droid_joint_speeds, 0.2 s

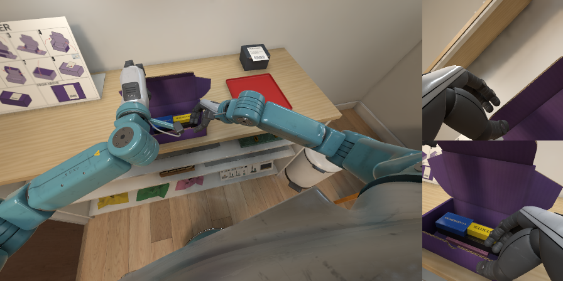R joints 33 41 -41 122 27 -61 75, 499 -110 79, 8 57 -82, 99 -14 0, 25, tips 15 27 124, 22 67 125, 4 68 125. L joints 62 20 -75 115 -32 -79 76, 572 0 233, 81 -11 -58, -58 7 -81, 26, tips 15 -27 124, 21 -68 125, 4 -68 126. Torso joints 248. Base. Camera 156 -27 528, 49 -21 -85, -39 -92 0

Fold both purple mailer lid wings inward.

[0.02, 0.36, 0.37, 0.05, 0.47, 0.21, -0.02, 0.73, 0.000, 0.000, 0.000, 0.000, 0.005, 0.000, 0.000, 0.000, 0.000, 0.06, 0.46, 0.40, 0.47, 0.99, 0.17, 0.01, 0.73, 0.000, 0.000, 0.000, 0.000, 0.000, 0.000, 0.000, 0.000, 0.000, -0.003, 0.000, 0.000, 0.00]
